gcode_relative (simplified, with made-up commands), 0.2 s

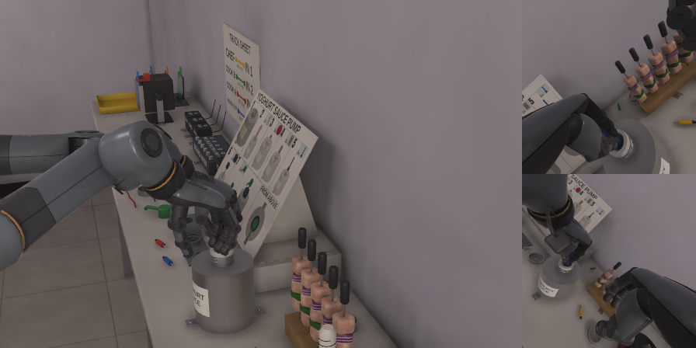R 546 -206 1072, 0 1 -100, 95 31 0, 33, tips 17 22 124, 26 71 125, 6 71 125, -15 72 121. L 603 -39 1003, 6 2 -100, -100 0 -6, 0, tips 17 -38 123, 24 -52 124, 6 -57 125, -13 -49 121. Camera 417 -1247 1600, 20 91 -36, 97 -23 -3

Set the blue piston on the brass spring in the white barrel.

T2 G91 G1 X-0.2 Y0.4 Z-1.0 A0.0 B0.0 C0.0 S0.0
